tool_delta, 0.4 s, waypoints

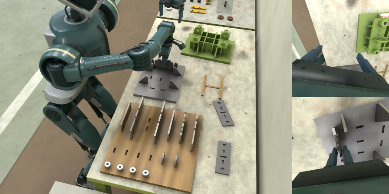R 99 964 1196, 0 100 0, -25 0 -97, 20. L 137 856 1463, 0 100 1, 81 1 -58, 110. Base. Camera 1875, 0 71 70, 100 0 0

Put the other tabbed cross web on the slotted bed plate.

R506515435500500492507 L500500500
